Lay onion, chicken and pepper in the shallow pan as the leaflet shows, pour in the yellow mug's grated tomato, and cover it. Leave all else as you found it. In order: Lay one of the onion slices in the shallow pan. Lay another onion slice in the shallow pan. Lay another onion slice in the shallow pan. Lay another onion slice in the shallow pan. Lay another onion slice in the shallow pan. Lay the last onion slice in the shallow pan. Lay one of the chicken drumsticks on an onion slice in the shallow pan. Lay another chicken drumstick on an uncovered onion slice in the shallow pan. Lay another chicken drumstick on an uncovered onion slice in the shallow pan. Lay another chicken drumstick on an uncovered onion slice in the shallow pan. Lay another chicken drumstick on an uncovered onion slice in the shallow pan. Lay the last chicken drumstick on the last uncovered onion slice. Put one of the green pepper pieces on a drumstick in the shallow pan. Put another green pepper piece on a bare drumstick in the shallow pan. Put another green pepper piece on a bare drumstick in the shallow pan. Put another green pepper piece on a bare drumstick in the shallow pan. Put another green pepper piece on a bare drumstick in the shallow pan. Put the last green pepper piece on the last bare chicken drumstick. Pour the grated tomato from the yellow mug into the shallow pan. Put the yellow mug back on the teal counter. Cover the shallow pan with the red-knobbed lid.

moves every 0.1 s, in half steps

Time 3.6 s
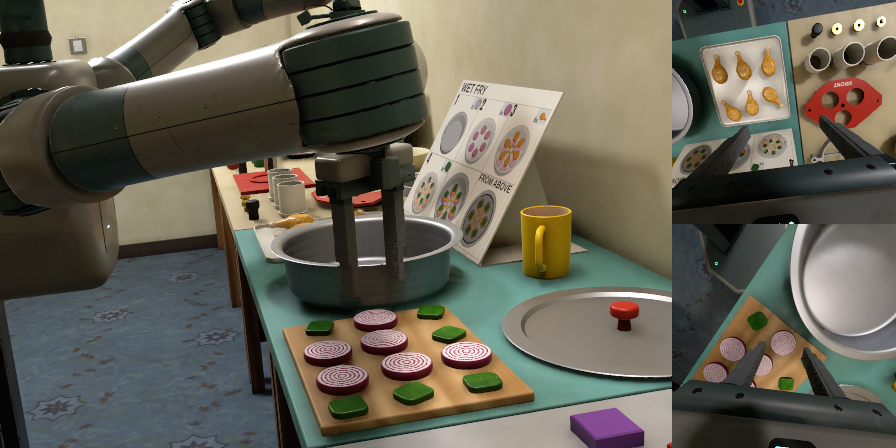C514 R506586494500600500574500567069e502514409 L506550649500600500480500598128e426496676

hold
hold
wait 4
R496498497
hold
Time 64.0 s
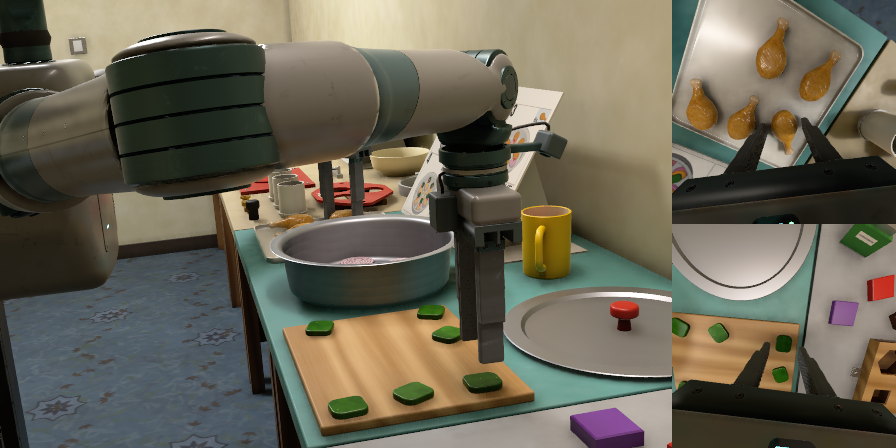C514 R532588443500600500515500401051e475516380 L497598637500600500426500567065e425520682

hold
hold
hold
L498498500500500500477
hold
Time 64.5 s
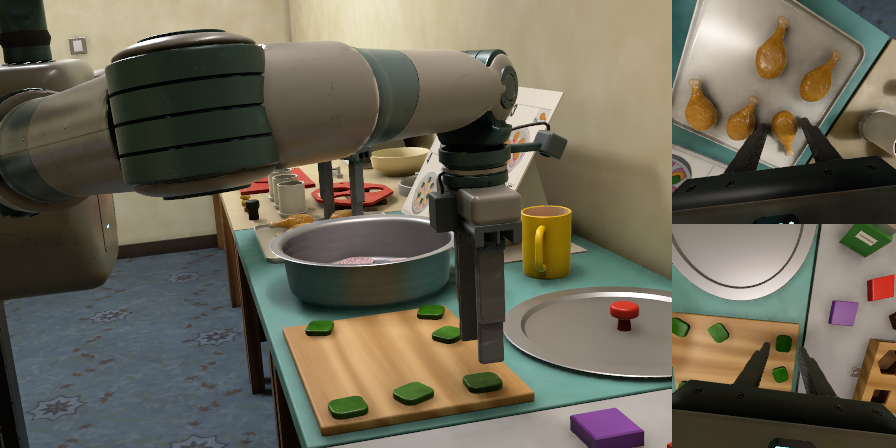C514 R532588443500600500515500401051e475516380 L497598637500600500426500567063e425520682

hold
hold
L498494500
L498474500
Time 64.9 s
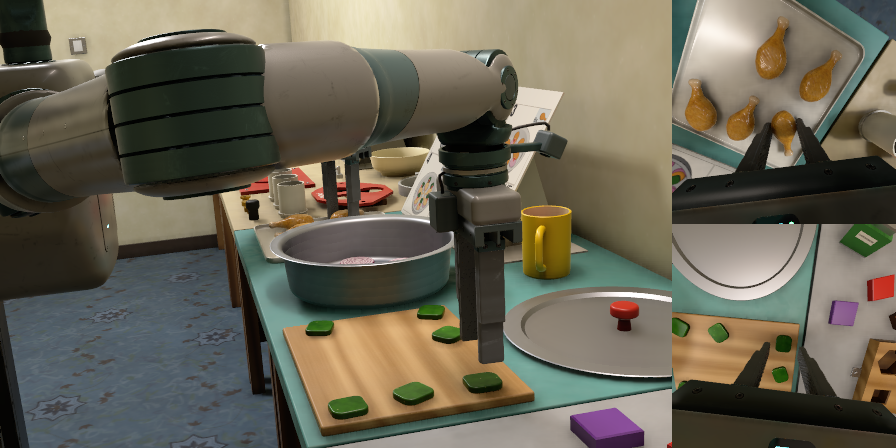C514 R532588443500600500515500401051e475516380 L497598637500600500426500567045e425520682

L499448496e496476499
L497416477e505460493
L495398451e520452485
L493404410e542448474
